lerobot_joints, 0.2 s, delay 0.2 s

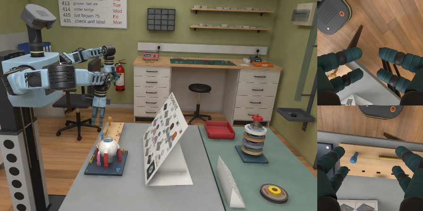R joints 106 31 -108 115 105 -77 -18, 359 -67 123, -13 -1 -99, -14 99 1, 76, tips 19 -46 131, 19 46 131, -19 46 131, -19 -46 131. L joints 138 93 -123 131 -82 103 91, 335 343 202, 0 1 -100, 64 77 0, 20, tips 19 18 109, 19 -18 109, -19 -18 109, -19 18 109. Torso joints 727. Base. Camera 685 -1222 638, -1 94 -34, 100 3 3
{"right_j1.pos": 105.6, "right_j2.pos": 30.8, "right_j3.pos": -108.0, "right_j4.pos": 115.3, "right_j5.pos": 105.3, "right_j6.pos": -77.5, "right_j7.pos": -18.5, "right_grip.pos": 68, "right_thumb_x.pos": 18.5, "right_thumb_y.pos": -46.3, "right_thumb_z.pos": 131.3, "right_index_x.pos": 18.6, "right_index_y.pos": 46.3, "right_index_z.pos": 130.9, "right_middle_x.pos": -18.6, "right_middle_y.pos": 46.2, "right_middle_z.pos": 131.2, "right_ring_x.pos": -18.6, "right_ring_y.pos": -46.0, "right_ring_z.pos": 130.9, "left_j1.pos": 138.1, "left_j2.pos": 92.7, "left_j3.pos": -123.0, "left_j4.pos": 131.5, "left_j5.pos": -81.8, "left_j6.pos": 102.7, "left_j7.pos": 90.5, "left_grip.pos": 18, "left_thumb_x.pos": 18.6, "left_thumb_y.pos": 18.4, "left_thumb_z.pos": 109.0, "left_index_x.pos": 18.6, "left_index_y.pos": -17.8, "left_index_z.pos": 108.8, "left_middle_x.pos": -18.6, "left_middle_y.pos": -17.9, "left_middle_z.pos": 109.0, "left_ring_x.pos": -18.6, "left_ring_y.pos": 17.9, "left_ring_z.pos": 109.0, "t1.pos": 727.3, "forward.pos": 0.0, "left.pos": 0.0, "turn_left.pos": 0.0}

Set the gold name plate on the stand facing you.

{"right_j1.pos": 99.5, "right_j2.pos": 17.1, "right_j3.pos": -108.6, "right_j4.pos": 103.5, "right_j5.pos": 104.2, "right_j6.pos": -73.9, "right_j7.pos": -9.7, "right_grip.pos": 69, "right_thumb_x.pos": 18.5, "right_thumb_y.pos": -46.5, "right_thumb_z.pos": 131.3, "right_index_x.pos": 18.6, "right_index_y.pos": 47.1, "right_index_z.pos": 131.3, "right_middle_x.pos": -18.6, "right_middle_y.pos": 46.1, "right_middle_z.pos": 131.0, "right_ring_x.pos": -18.6, "right_ring_y.pos": -46.3, "right_ring_z.pos": 130.9, "left_j1.pos": 138.0, "left_j2.pos": 92.8, "left_j3.pos": -123.0, "left_j4.pos": 131.6, "left_j5.pos": -81.8, "left_j6.pos": 102.7, "left_j7.pos": 90.6, "left_grip.pos": 18, "left_thumb_x.pos": 18.6, "left_thumb_y.pos": 17.8, "left_thumb_z.pos": 108.8, "left_index_x.pos": 18.6, "left_index_y.pos": -17.5, "left_index_z.pos": 108.7, "left_middle_x.pos": -18.6, "left_middle_y.pos": -17.8, "left_middle_z.pos": 108.7, "left_ring_x.pos": -18.6, "left_ring_y.pos": 17.4, "left_ring_z.pos": 108.7, "t1.pos": 727.6, "forward.pos": 0.3, "left.pos": -0.2, "turn_left.pos": 0.0}
